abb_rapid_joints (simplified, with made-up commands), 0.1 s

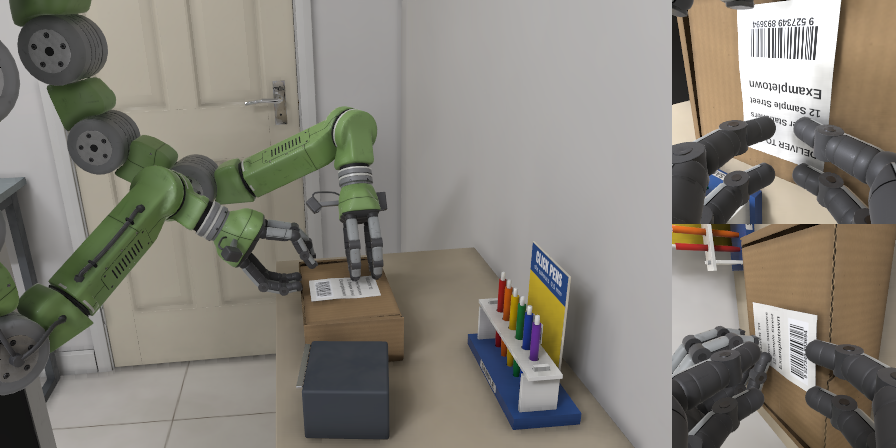R joints -49 -15 10 126 112 96 13, 457 -6 119, 82 -1 -57, -57 0 -82, 30, tips 18 -23 147, 18 23 147, -18 23 147, -18 -23 147. L joints -7 14 34 66 162 134 58, 566 12 97, 2 -52 -86, 1 86 -52, 11, tips 19 14 147, 18 -14 146, -18 -14 146, -18 15 147. Torso joints 685. Base. Camera 445 -903 535, 8 93 -35, 99 -9 -4
T_ROB_R: MoveAbsJ [-48.7,-15.4,10.4,125.5,111.9,95.8,12.5], v10, fine, tool0;
T_ROB_R: g_MoveTo 29.5;
T_ROB_R: Set_thumb [18.3,-22.9,146.7];
T_ROB_R: Set_index [18.4,22.6,146.6];
T_ROB_R: Set_middle [-18.4,23.0,146.9];
T_ROB_R: Set_ring [-18.4,-22.8,146.7];
T_ROB_L: MoveAbsJ [-6.6,14.4,33.6,65.9,162.1,134.4,57.8], v10, fine, tool0;
T_ROB_L: g_MoveTo 11.4;
T_ROB_L: Set_thumb [18.6,13.7,146.5];
T_ROB_L: Set_index [18.4,-13.7,146.4];
T_ROB_L: Set_middle [-18.4,-13.8,146.2];
T_ROB_L: Set_ring [-18.4,14.5,146.8];
Set_torso [685.1];
Set_base [0.0,0.0,0.0];

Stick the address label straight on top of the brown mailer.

T_ROB_R: MoveAbsJ [-45.2,-12.2,15.6,124.1,112.9,109.4,-0.7], v300, fine, tool0;
T_ROB_R: g_MoveTo 19.8;
T_ROB_R: Set_thumb [18.3,-19.9,146.2];
T_ROB_R: Set_index [18.4,18.1,145.6];
T_ROB_R: Set_middle [-18.4,18.1,145.9];
T_ROB_R: Set_ring [-18.4,-18.3,145.7];
T_ROB_L: MoveAbsJ [-4.8,13.8,35.3,65.8,160.0,137.9,54.5], v80, fine, tool0;
T_ROB_L: g_MoveTo 23.4;
T_ROB_L: Set_thumb [19.2,25.7,150.0];
T_ROB_L: Set_index [18.4,-13.9,146.3];
T_ROB_L: Set_middle [-18.4,-14.1,146.3];
T_ROB_L: Set_ring [-18.4,21.3,149.3];
Set_base [-0.1,0.0,0.0];
